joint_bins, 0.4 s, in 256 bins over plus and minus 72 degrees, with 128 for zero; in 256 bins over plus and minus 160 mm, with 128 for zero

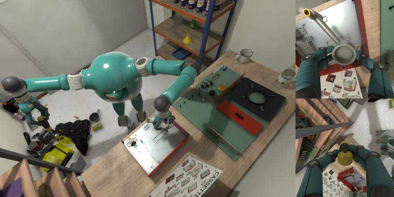R joints 144 111 -72 119 -65 109 57, 362 -370 298, 34 -2 -94, -91 23 -33, 22, tips 0 -21 144, 12 17 146, -12 20 146. L joints 119 83 -74 104 -70 99 150, 474 270 156, -1 0 -100, -16 99 1, 47, tips 0 32 145, 12 -32 147, -12 -32 146. Torso joints 409. Base. Camera 820 223 972, -56 -1 -83, 17 98 -13

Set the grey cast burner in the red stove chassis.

128 128 128 128 128 128 128 15 128 128 128 128 128 128 128 128 128 126 122 125 129 125 122 160 64 128 128 128 128 128 128 128 128 128 128 128 128 128
